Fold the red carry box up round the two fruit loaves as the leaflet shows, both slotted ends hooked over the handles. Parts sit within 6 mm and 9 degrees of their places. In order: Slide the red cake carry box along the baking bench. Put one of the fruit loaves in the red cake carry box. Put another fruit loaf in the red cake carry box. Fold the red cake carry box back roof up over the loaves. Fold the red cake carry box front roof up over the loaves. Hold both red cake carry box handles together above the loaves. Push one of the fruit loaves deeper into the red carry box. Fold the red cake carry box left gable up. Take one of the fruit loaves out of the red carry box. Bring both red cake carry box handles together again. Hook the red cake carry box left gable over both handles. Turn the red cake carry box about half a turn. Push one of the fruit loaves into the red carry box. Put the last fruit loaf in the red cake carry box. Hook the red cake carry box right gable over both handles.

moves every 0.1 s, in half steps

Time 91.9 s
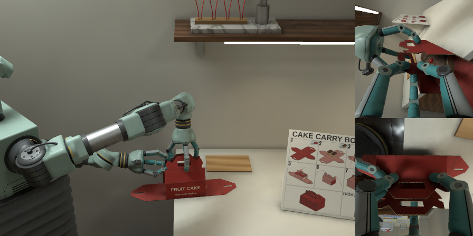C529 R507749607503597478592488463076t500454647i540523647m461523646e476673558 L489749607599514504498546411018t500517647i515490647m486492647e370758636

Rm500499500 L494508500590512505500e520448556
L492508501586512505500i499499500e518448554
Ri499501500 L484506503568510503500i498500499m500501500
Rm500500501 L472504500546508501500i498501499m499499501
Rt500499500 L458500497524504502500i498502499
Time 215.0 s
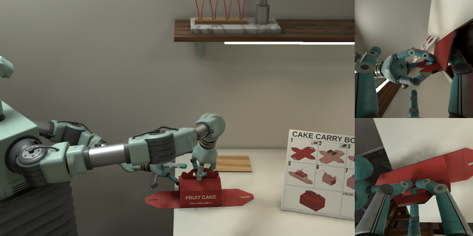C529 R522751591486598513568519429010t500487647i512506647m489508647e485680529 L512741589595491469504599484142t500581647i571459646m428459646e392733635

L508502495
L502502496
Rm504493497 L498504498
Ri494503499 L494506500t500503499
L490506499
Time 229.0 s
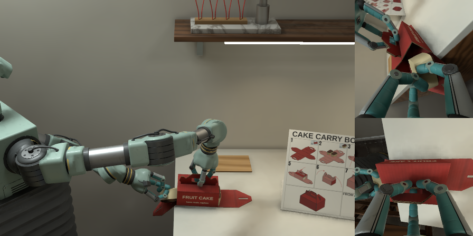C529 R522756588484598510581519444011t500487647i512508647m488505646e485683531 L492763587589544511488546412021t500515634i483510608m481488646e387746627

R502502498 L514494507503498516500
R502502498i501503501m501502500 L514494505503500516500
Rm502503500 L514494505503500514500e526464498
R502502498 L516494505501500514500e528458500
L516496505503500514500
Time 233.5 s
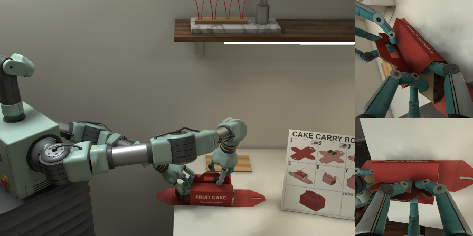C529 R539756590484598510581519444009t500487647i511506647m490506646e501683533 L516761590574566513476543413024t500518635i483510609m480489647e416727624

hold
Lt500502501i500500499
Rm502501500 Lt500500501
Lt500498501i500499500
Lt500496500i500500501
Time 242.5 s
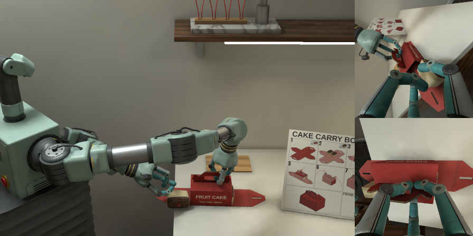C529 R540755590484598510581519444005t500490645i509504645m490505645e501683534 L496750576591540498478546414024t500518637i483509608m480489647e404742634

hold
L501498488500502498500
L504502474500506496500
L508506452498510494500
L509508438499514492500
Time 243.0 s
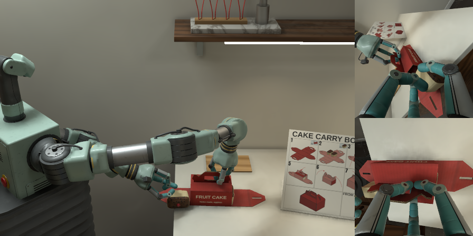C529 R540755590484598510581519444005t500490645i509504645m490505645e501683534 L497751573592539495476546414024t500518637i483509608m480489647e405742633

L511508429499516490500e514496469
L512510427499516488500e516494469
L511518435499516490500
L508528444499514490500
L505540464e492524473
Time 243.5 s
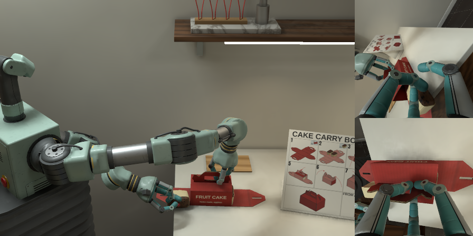C529 R540755590484598510581519444005t500490645i509504645m490505645e501683534 L500754559593532485471547417024t500518637i483509608m480489647e407742626

L502546480e480538474
L498552494
L498550502
L499538510
L501522516
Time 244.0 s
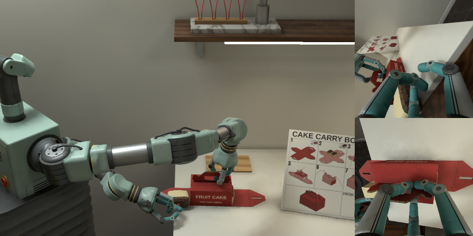C529 R540755590484598510581519444005t500490645i509504645m490505645e501683534 L501764557594531483470547417024t500518637i483509608m480489647e403749623

L502508520
L502500522
L502496522
L502492522
L504490522
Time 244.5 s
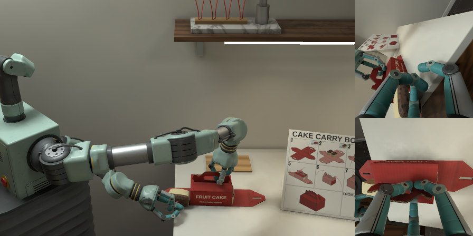C529 R540755590484598510581519444005t500490645i509504645m490505645e501683534 L502765561594531483470547417023t500518637i483509608m480489647e402749625

L504488520
L503490516e507484517
L501492512
L499494508
hold
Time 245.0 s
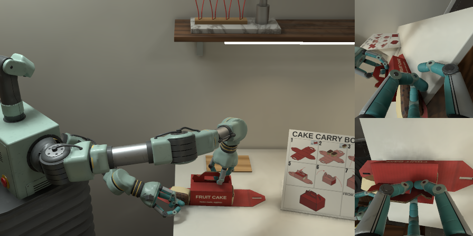C529 R540755590484598510581519444005t500490645i509504645m490505645e501683534 L503764564594531483470548417023t500518637i483509608m480489647e403747628

hold
hold
hold
hold
hold
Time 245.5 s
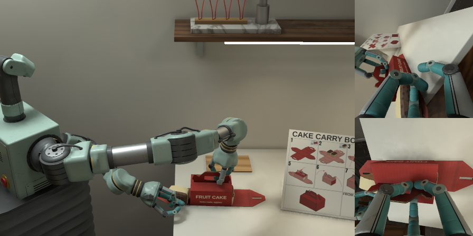C529 R540755590484598510581519444005t500490645i509504645m490505645e501683534 L503764564594531483470547417023t500518637i483509608m480489647e403747629

hold
hold
hold
hold
hold
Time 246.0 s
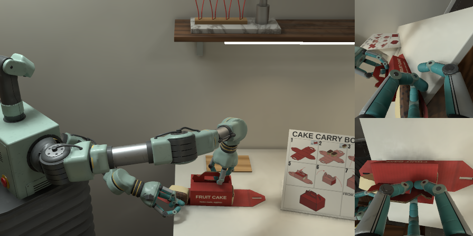C529 R540755590484598510581519444005t500490645i509504645m490505645e501683534 L503764564594531483470547417023t500518637i483509608m480489647e403747629

hold
hold
hold
hold
hold
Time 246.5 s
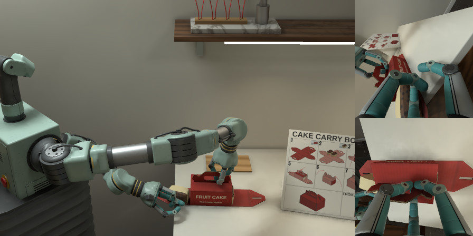C529 R540755590484598510581519444005t500490645i509504645m490505645e501683534 L503764564594531483470547417023t500518637i483509608m480489647e403747629

hold
hold
hold
hold
hold
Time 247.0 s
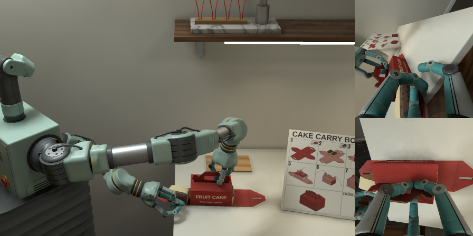C529 R540755590484598510581519444005t500490645i509504645m490505645e501683534 L503764564594531483470547417023t500518637i483509608m480489647e403747629

hold
hold
hold
hold
hold
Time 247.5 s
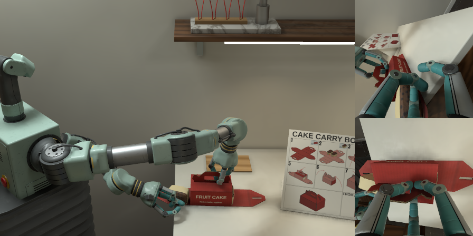C529 R540755590484598510581519444005t500490645i509504645m490505645e501683534 L503764564594531483470547417023t500518637i483509608m480489647e403747629

hold
hold
hold
hold
hold
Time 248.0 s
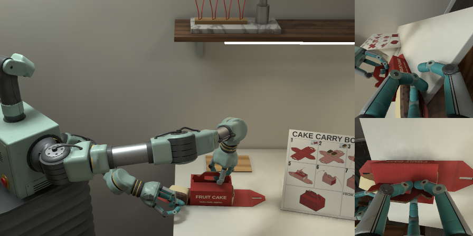C529 R540755590484598510581519444005t500490645i509504645m490505645e501683534 L503764564594531483470547417023t500518637i483509608m480489647e403747629

hold
hold
hold
hold
hold
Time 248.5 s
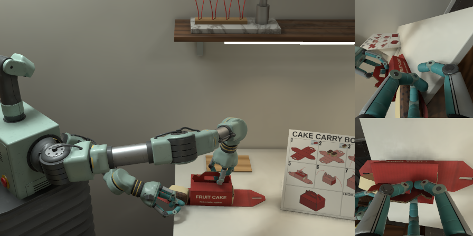C529 R540755590484598510581519444005t500490645i509504645m490505645e501683534 L503764564594531483470547417023t500518637i483509608m480489647e403747629

hold
hold
hold
hold
hold
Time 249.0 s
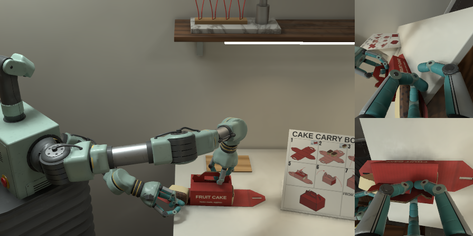C529 R540755590484598510581519444005t500490645i509504645m490505645e501683534 L503764564594531483470547417023t500518637i483509608m480489647e403747629

hold
hold
hold
hold
hold
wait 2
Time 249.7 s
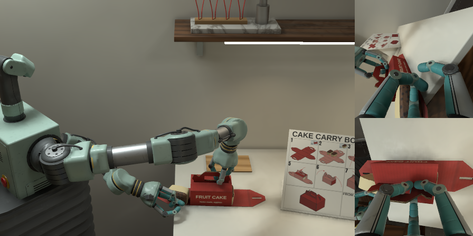C529 R540755590484598510581519444005t500490645i509504645m490505645e501683534 L503764564594531483470547417023t500518637i483509608m480489647e403747629

hold
hold
hold
hold
hold
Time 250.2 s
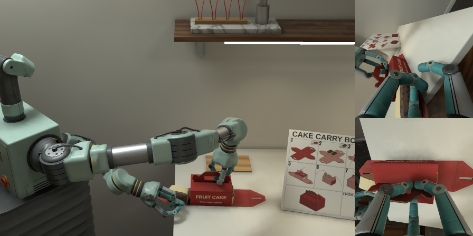C529 R540755590484598510581519444005t500490645i509504645m490505645e501683534 L503764564594531483470547417023t500518637i483509608m480489647e403747629

hold
hold
hold
hold
hold
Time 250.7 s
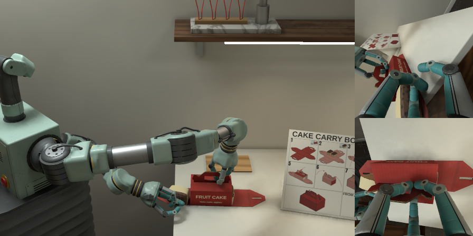C529 R540755590484598510581519444005t500490645i509504645m490505645e501683534 L503764564594531483470547417023t500518637i483509608m480489647e403747629

hold
hold
hold
hold
hold
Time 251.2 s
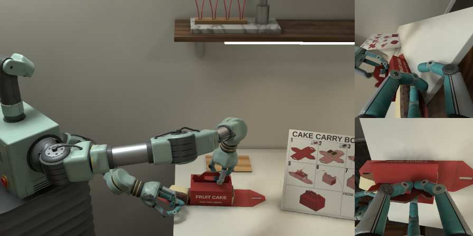C529 R540755590484598510581519444005t500490645i509504645m490505645e501683534 L503764564594531483470547417023t500518637i483509608m480489647e403747629

hold
hold
hold
hold
hold
hold
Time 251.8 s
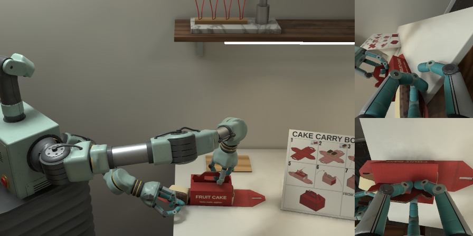C529 R540755590484598510581519444005t500490645i509504645m490505645e501683534 L503764564594531483470547417023t500518637i483509608m480489647e403747629

hold
hold
hold
hold
hold
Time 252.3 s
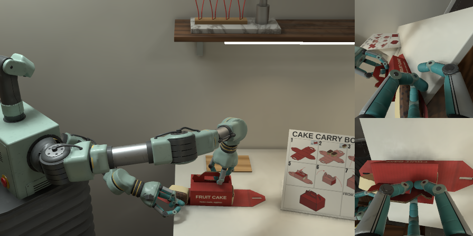C529 R540755590484598510581519444005t500490645i509504645m490505645e501683534 L503764564594531483470547417023t500518637i483509608m480489647e403747629

hold
hold
hold
hold
hold
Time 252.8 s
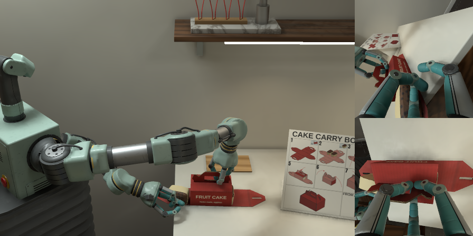C529 R540755590484598510581519444005t500490645i509504645m490505645e501683534 L503764564594531483470547417023t500518637i483509608m480489647e403747629

hold
hold
hold
hold
hold
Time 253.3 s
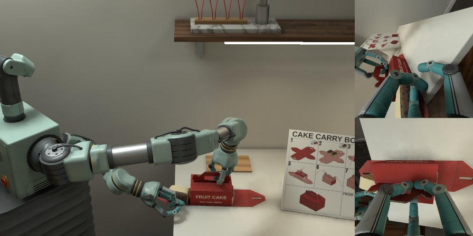C529 R540755590484598510581519444005t500490645i509504645m490505645e501683534 L503764564594531483470547417023t500518637i483509608m480489647e403747629

hold
hold
hold
hold
hold
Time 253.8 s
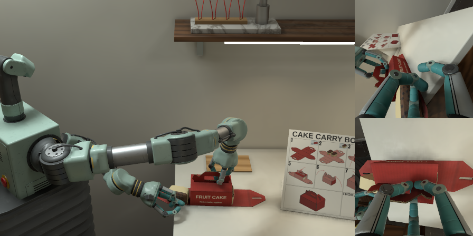C529 R540755590484598510581519444005t500490645i509504645m490505645e501683534 L503764564594531483470547417023t500518637i483509608m480489647e403747629

hold
hold
hold
hold
hold
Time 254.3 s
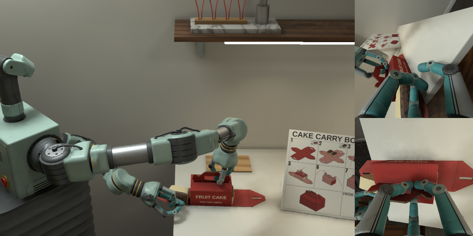C529 R540755590484598510581519444005t500490645i509504645m490505645e501683534 L503764564594531483470547417023t500518637i483509608m480489647e403747629

L498496496
L501496492
L509496489
L515496489
L516492497
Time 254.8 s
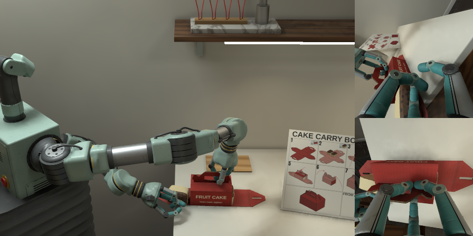C529 R540755590484598510581519444005t500490645i509504645m490505645e501683534 L504764563594531483470547417023t500518637i483509608m480489647e404746627

L512488507500502500500
L507484515500504500500
L501480518500506500500
L501478518500506500500
L501478518500506500500
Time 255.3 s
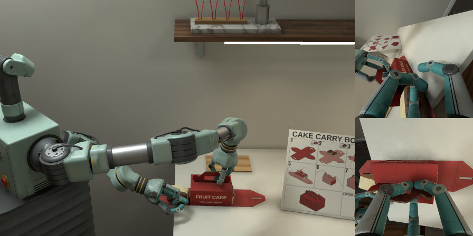C529 R540755590484598510581519444005t500490645i509504645m490505645e501683534 L506761565593531481467547418023t500518637i483509608m480489647e405744629

L501480518500506500500
L500480520500508500500e508470531
L500482520500508500500e506470533
L500482522500508498500e506470533
L500484522500508500500e504474528
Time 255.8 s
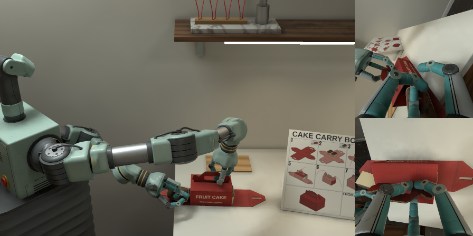C529 R540755590484598510581519444005t500490645i509504645m490505645e501683534 L507758569592531476463547420023t500518637i483509608m480489647e406739635

L500484522500508500500e502474528
L500486522500508500500e502474526
L500488524500508500500e500476526
L500490524500506500500e500476526
L502490524500506500500
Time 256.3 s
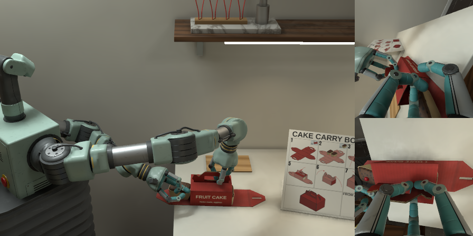C529 R540755590484598510581519444005t500490645i509504645m490505645e501683534 L507756573591531472459547422023t500518637i483509608m480489647e406734641

L500492520500506500500
L501496518
L499496510500504500500
L498498504
hold
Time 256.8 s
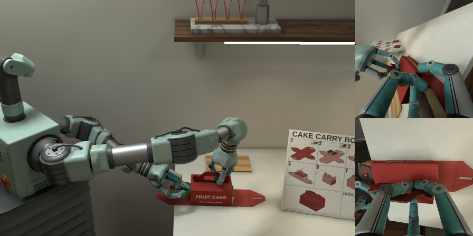C529 R540755590484598510581519444005t500490645i509504645m490505645e501683533 L508755576590531469457547423023t500518637i483509608m480489647e405731645

hold
hold
hold
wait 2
L498498500
R496502498e499502510 Le498496494
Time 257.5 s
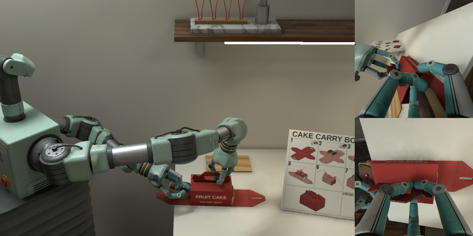C529 R540755590484598510581519444005t500490645i509504645m490505645e501683533 L508755576590531468457547423023t500518637i483509608m480489647e405731645

Re501498512 Le495494490
Re501492514 Le493488487
Re501490514 Le491486485
Re499488516 Lm500499500e491484483
Re499488516 Le489482483
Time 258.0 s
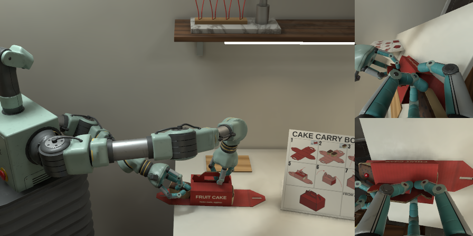C529 R540755590484598510581519444005t500490645i509504645m490505645e501680534 L508755576590531468457547423023t500518637i483509608m481489647e404729643

R496500500e499488518 Le489482483
Re499492516 Le491484483
Re499494516 Le493486485
L496496500m499500500
hold
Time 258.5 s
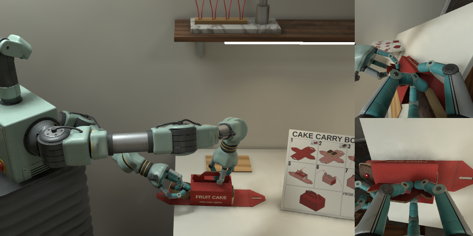C529 R540755590484598510581519444005t500490645i509504645m490505645e501677535 L508755576590531468457547423024t500518637i483509608m480488647e402726640

hold
hold
hold
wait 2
L487496511502496500500
L474496522502492500500
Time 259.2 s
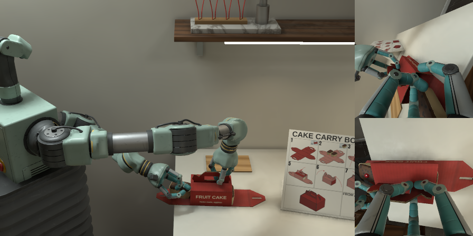C529 R540755590484598510581519444005t500490645i509504645m490505645e501677535 L508755577590531469457548423024t500518637i483509608m480488647e401726640

L455494539504488502500e471510534
Rt499500500i499502501m502500499 L440494550504484504500e463510543
L431492557506482504500
L429494559506480504500
Ri500502500 L433498559506482504500
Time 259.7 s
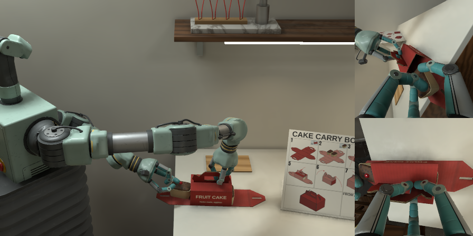C529 R540755590484598510581519444005t500490645i508504646m489506645e501677535 L497754587592534480464549421024t500518637i483509608m480488647e393729648

L439506558506482504500e453516535
Rt500499500 L456526547506486504500
Rt499500500 L473544534
Rt500501500i498501500m503498499 L488558523
Rt500503499i496500499m505497498 L497562518
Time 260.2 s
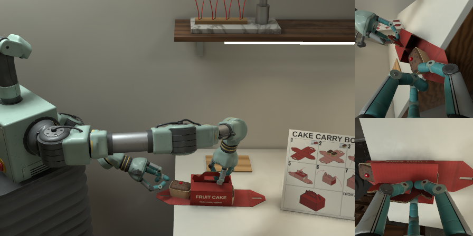C529 R540755590484598510581519444005t500489646i509504645m490506645e501677535 L489761596592538489470551419024t500518637i483509608m480488647e385734652

Rt500504498m506497497 L505554512e493518487
Rt500502499m505498498 L512542507e503508488
Rt500501500i498502500m504498499 L516524501500504500500
Rt499500500i499502500m503499499 L518510501500508500500
Ri500502500m502499499 L518500503500516500500
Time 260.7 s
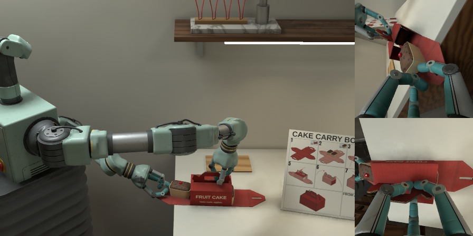C529 R540755590484598510581519444004t500490646i508504645m490505645e501677535 L492769598592538487468551420024t500518637i483509608m480488646e385736650

Rt500499500 L515498509500522500500
Ri500502501m501500500 L515496511500524500500
L513496513500526500500
Rt500502499i498501500m503499499 L513496511500528500500
Rm503498499 L513496511500528500500
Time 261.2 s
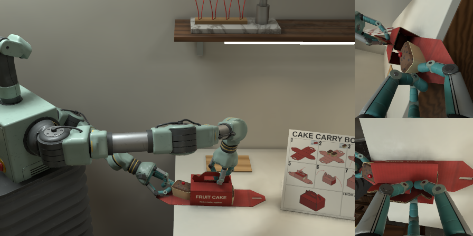C529 R540755590484598510581519444005t500489645i508504645m490506645e501677535 L495769599589537473456551426024t500518637i483509608m480489646e388728655

L513498509500528500500
Rt500501500i499502500m503499499 L514496507500526500500
L512496505500524500500
Rm502499499 L510496505500518500500
Rt500499500i500502500 L506496504500512500500
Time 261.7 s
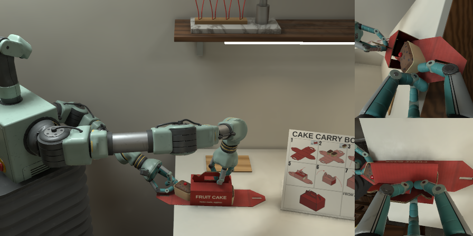C529 R540755590484598510581519444005t500490646i508504645m490505645e501677535 L498769600582537458443551435024t500518637i483509608m480489646e392721658

Ri500502501m501500500
Ri501502501
Rt500501500i500502501m502499500
Rt500502500i498501500m503498499
L496498500
Ri499502500m502499499
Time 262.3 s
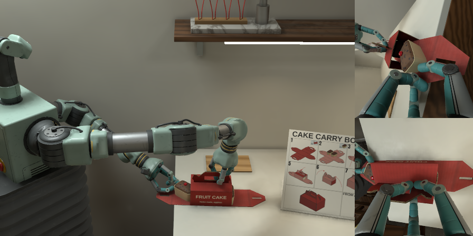C529 R540755590484598510581519444005t500490646i508504645m490505646e501677535 L498769600581538455442551437024t500518637i483509608m480489646e393720658

Rt500500499
Ri500503501m501500500 L498496500
Rt500499500i501502501 L500496500500504500500
L504496502500510500500
Rt500501500i499502500m502499499 L510496505500518500500
L514498507500522500500
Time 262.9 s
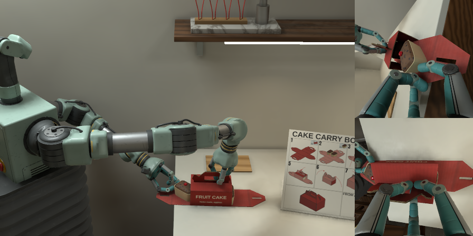C529 R540755590484598510581519444005t500489646i509504646m490505646e501677535 L499769601579538452439551439024t500518637i483509608m480489646e394718657

Rt500501500i500502500m501499499 L516498505500526500500
Rm501499500 L518498505500526500500
Rt500499500i501502501m501500500 L518496505500526500500t500501500
L518496505500526500500
L518496503500526500500
